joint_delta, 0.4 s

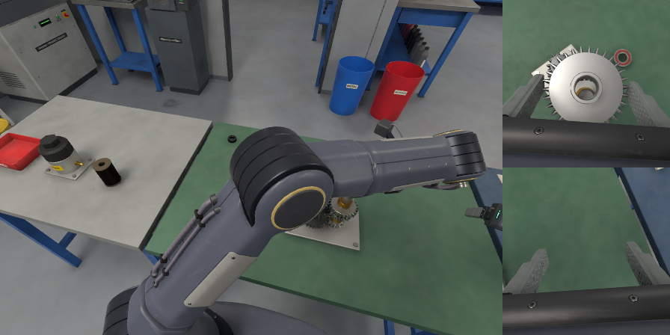R joints -63 12 -100 115 28 22 134, 442 -434 217, 60 -16 -79, -25 -97 0, 90. L joints -57 59 -5 60 139 -87 108, 474 -127 235, 38 42 -82, 74 -67 -1, 95. Torso joints 539. Base. Camera 48 17 700, 64 17 -75, 26 -97 0

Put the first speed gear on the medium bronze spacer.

L495515500490500497512490 B500500500
